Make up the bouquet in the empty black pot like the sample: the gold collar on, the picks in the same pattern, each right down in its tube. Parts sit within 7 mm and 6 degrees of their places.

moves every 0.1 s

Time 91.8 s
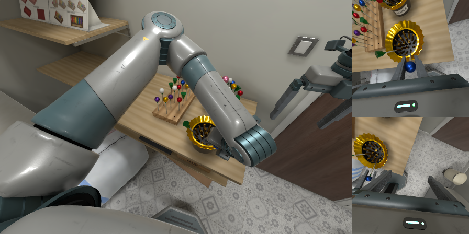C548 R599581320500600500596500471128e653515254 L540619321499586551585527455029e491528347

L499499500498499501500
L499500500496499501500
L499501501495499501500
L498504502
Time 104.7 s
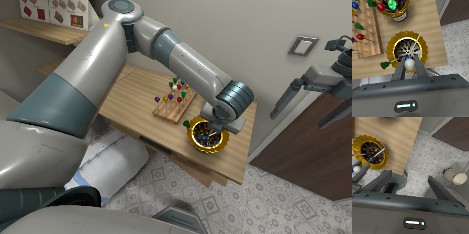C547 R599581320500600500596500471128e653515255 L541611334512592537585510448029e466523355

hold
L499502501
hold
hold
L498499500
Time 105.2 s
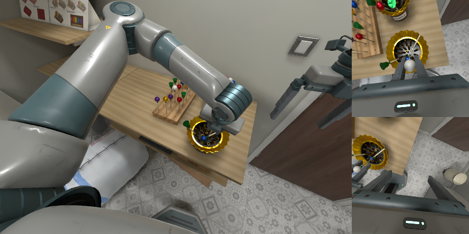C548 R599581320500600500596500471128e653515255 L541612334512592537585510448029e466524355

L498498500
hold
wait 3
L499499499
L500499499
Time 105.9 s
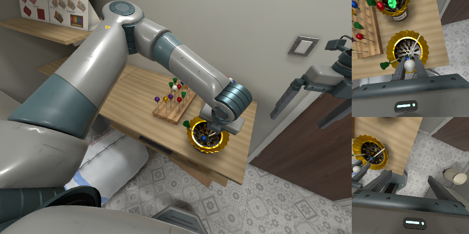C548 R599581320500600500596500471128e653515254 L541612334512592537585510448029e466524354

L501498499499500500500
L502497499498500499500
hold
hold
